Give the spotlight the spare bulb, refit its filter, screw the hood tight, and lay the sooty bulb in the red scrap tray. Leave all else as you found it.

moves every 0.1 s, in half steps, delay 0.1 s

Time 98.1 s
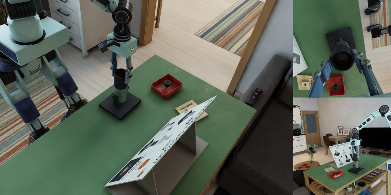C546 R492676452501600500425500566056e416561459

R502500500498606500500
R502500500498606500500
R502500500498604500500
R502500500498604499500
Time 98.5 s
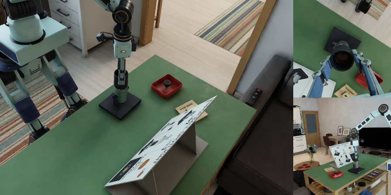C546 R492676452500600500496500600056e419559464

R501500498498606499500
R501500498498608500500
R501500498498606500500
R501500498496604501500
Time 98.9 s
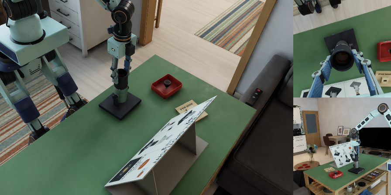C546 R492677452500600501570499572056e421558470

R501500498496604501500
R500500498496606501500e508498519
R500500498497606503500
R500500498499606502500
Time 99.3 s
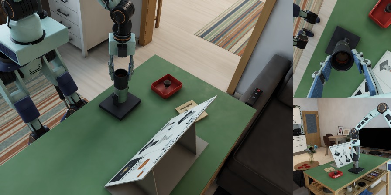C546 R492677453501600501600499500056e423557475

R500500498499606502500
R500500498499604502500
R500500498499606502500
R500500498499606502500
